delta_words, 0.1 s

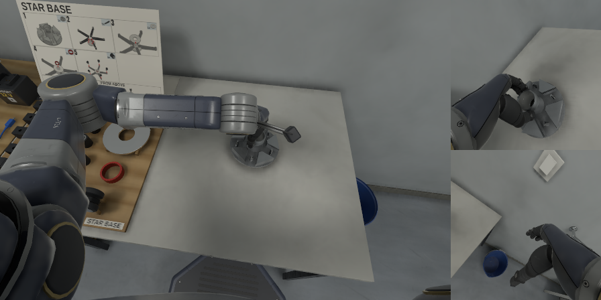R 488 257 288, 0 100 0, 16 0 99, 96, tips 15 -12 123, 21 106 124, 4 106 125, -13 107 122, -28 104 102. L 81 508 358, 0 100 0, -41 0 -91, 37, tips 14 -20 124, 24 -74 126, 5 -70 124, -10 -42 56, -22 -42 51. Base. Head 9 58. Camera 571, 0 85 53, 100 0 0

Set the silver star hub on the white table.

R right 0 tipaway 0 L left 8 down 1 near 21 ccw 3 close 15t505461485i498523494m500517494r500500500l501501501 B500500500
